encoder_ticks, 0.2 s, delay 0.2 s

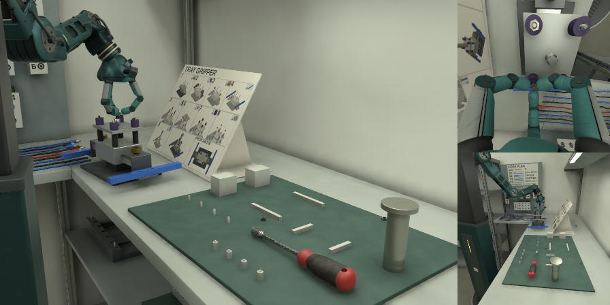R joints 25 33 70 -37 -89 -114, 504 -274 148, -1 1 -100, 10 99 1, 13, tips 0 -15 136, 12 7 136, -13 7 136. Torso joints 842. Base. Camera -734 -200 361, 92 -29 -26, -30 -95 0
2338,2427,2850,1627,1035,751,13,0,-15,136,12,7,136,-13,7,136,842,0,0,2048

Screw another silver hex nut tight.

2398,2338,3005,1920,1237,189,13,0,-15,136,13,7,136,-13,8,136,842,0,0,2048
